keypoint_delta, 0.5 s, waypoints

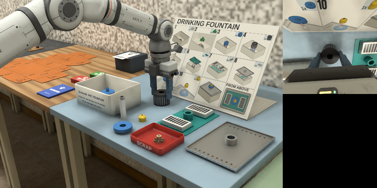R 48 406 1024, -1 100 0, 72 1 -69, 58. Camera 444, -2 37 93, 100 6 0

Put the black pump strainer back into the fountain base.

R480429503508500493495500507
